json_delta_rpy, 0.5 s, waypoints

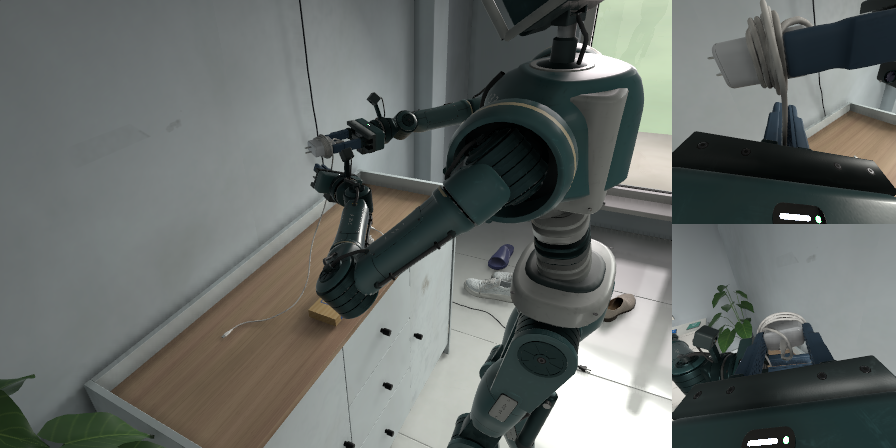R 526 -22 391, 52 86 0, 85 -52 8, 50. L 560 -15 321, 84 -54 1, -49 -78 -39, 7. Base. Camera -104 895 809, 49 -71 -50, -84 -53 -8

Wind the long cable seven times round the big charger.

{"right": {"position": {"x": -0.5, "y": 0.8, "z": 0.9}, "rotation": {"roll": 0.0, "pitch": -0.2, "yaw": 0.0}, "grip": 0.36}, "left": {"position": {"x": -0.1, "y": -0.1, "z": -0.2}, "grip": 0.08}}
